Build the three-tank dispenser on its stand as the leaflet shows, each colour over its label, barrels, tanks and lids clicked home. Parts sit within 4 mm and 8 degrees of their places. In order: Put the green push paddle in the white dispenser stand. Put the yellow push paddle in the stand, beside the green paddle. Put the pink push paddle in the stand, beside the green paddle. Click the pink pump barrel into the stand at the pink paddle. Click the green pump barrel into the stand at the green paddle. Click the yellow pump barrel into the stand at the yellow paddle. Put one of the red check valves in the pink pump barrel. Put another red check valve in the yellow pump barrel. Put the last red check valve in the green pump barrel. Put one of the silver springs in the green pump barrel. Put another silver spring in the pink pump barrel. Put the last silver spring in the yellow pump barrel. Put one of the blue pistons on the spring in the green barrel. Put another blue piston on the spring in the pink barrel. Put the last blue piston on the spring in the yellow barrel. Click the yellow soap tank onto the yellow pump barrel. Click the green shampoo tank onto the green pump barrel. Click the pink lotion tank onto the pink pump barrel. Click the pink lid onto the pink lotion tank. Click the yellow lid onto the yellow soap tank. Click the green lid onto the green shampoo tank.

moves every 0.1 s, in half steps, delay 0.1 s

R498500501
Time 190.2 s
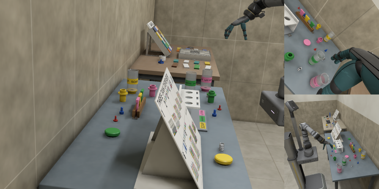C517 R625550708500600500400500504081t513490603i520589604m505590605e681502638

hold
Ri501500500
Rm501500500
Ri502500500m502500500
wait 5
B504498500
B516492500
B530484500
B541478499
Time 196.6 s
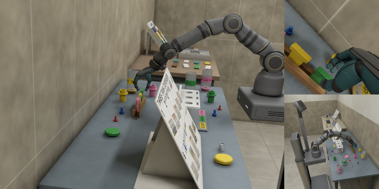C517 R507610653500600500401500515025t512521604i520559605m505559605e603529660

hold
hold
hold
Rt501508501i499495501m498495501
Rm498494500
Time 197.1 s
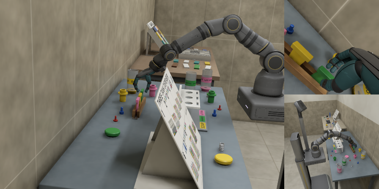C517 R507612653500600500401500515025t512521604i520559605m505558606e603530659

Rt501509500i499495500m498493499
Rt501511498i499492498m500492497
Ri499492498m500492498
Rt501510497i499493498m501493498
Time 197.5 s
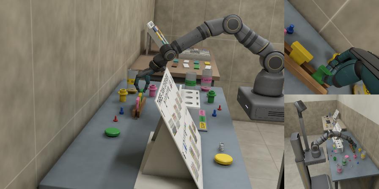C517 R507612653500600500401500515009t513530605i519551605m503551605e603530659

Rt502516495i499493499m500493498
Rt501516495m501492497
Rt500516495i499492498
Rt500517495i499491497
Rt499517494
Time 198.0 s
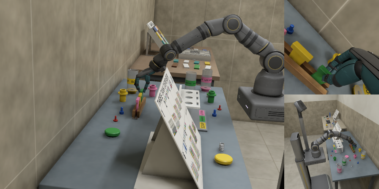C517 R507611653500600500401500515007t513530605i518550606m504550605e603530659

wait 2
R501468502e508490512
R504434498
R516398491
R534386478
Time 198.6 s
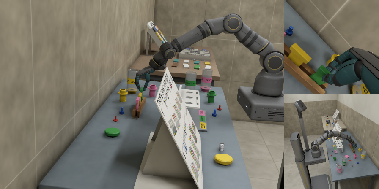C517 R507608653500600500401500515007t513530605i518550606m504550606e604528661

R564398458
R589418440
R606438428501498497500
R612448423
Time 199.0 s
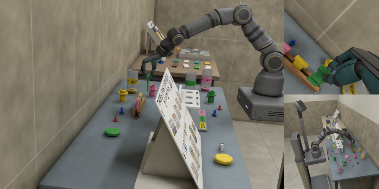C517 R515591647499600500401499515007t513530605i518550606m504550606e615517659

R615452424
R617452423
R617454423
R617454423
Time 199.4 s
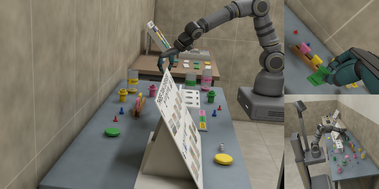C517 R534582634500600500401499514007t513530605i518550606m504550606e631507654

R617460423
R616468421
R608494424
R597522434
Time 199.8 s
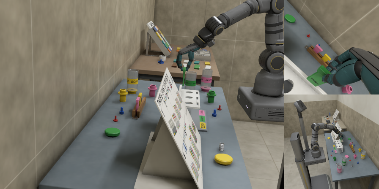C517 R553575621500600500401499514007t513530605i518550606m504550606e647503652

R568552456
R538566476
R515554489
hold
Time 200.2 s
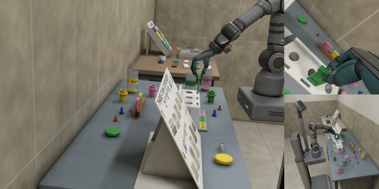C517 R566581612500600501401500514007t513530605i518550606m504550606e652502651

hold
hold
R499500503
hold
hold
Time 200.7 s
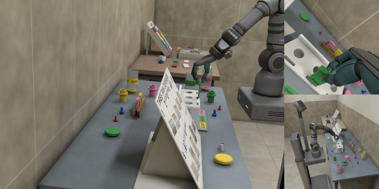C517 R567585612500600500401500514007t513530605i518550606m504550606e650502651

hold
R497500503
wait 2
R498500501499500503500
R498500501498500505500
R497502499499500507500
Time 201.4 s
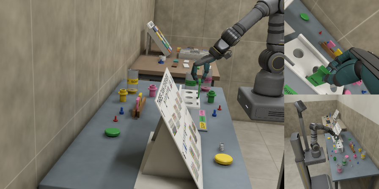C517 R566585612500600500401500514007t513530605i518550606m504550606e650502651

hold
R498502501
R498504501
R499506503
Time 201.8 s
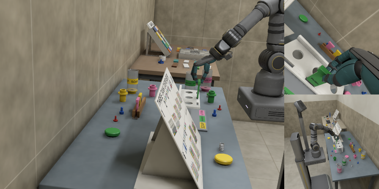C517 R566585612497600500401497514007t513530605i518550606m504550606e651502651

R499510503
R499510503
R499510503
R498508501
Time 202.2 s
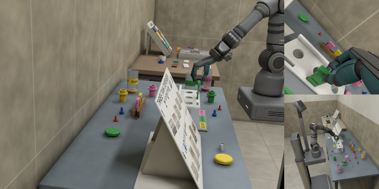C517 R566587612497600500401497514007t513530605i518550606m504550606e650502651

hold
hold
hold
R501524502
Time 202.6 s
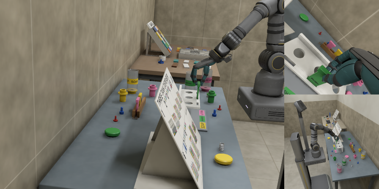C517 R566588612497600500401497514007t513530605i518550606m504550606e649502650

R501550502
R501568502
R498566501
R498552501
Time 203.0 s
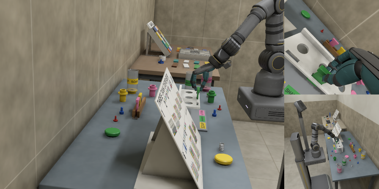C517 R566596612497600500401497514007t513530605i518550606m504550606e645503650

R499536503
R499518503
hold
hold
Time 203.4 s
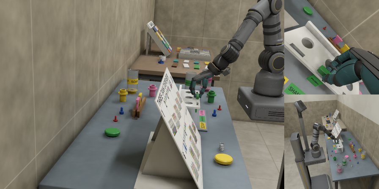C517 R566602612497600500401497514007t513530605i518550606m504550606e640504649

hold
R500500500t499505498i500493498m500494497
R498502501t500502499i500498499m500498499
Rt500501500i500501500m500501500
Rt500501500i499502500m500502500
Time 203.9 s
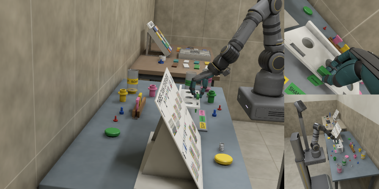C517 R566602612497600500401497514008t512528606i518549606m504549605e640504648

R501500502t500499500i499503500m500503500
R501496502i499503500m500503500
R501480502t500493499i500505500m500505500
R499462503t500491499i501507500m500508500
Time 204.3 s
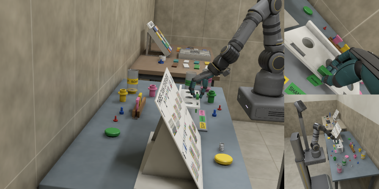C517 R566602612497600500401497514013t513527606i517553606m504553605e640504648

R499464503t500493499i502505500m501505500
Rm501502500
Rt500499500i502500500
hold
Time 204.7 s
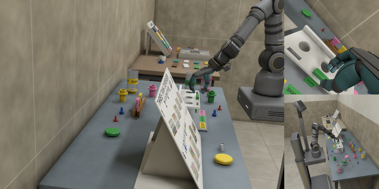C517 R566597612497600500401497514026t512520605i519559606m505559605e643503649

Rt500501500
hold
R495486502t501500500
R485462507t500499500i500500499
R459452516t500499500
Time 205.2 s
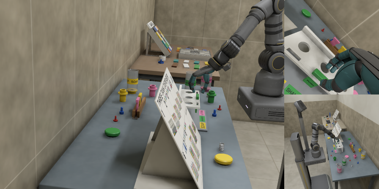C517 R566596612497600500401497514026t513520605i520558606m505558605e644503649

R424460530
R390482543
R369502551499500498500t500501500
R364518553e397536516
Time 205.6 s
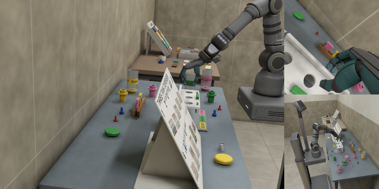C517 R553590616497600500401497514026t513519605i520558605m505558605e641504650

R363526556499500498500
R363530556
R363530556500500500500
R365534555500500500500
